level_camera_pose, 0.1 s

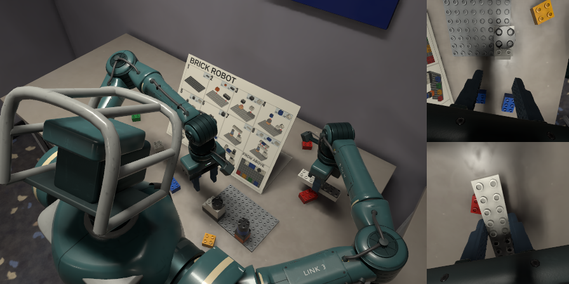R 301 788 540, 1 100 0, 66 0 75, 31. L -35 740 516, 1 100 -1, -84 0 -54, 44. Base. Camera 856, -1 74 67, 100 2 0
R575697385501600500566500575031 L491685379501600499416500446044 B500500500

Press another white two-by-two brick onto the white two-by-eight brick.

R566693375500600500566500575021 L483687390501600499414500449044
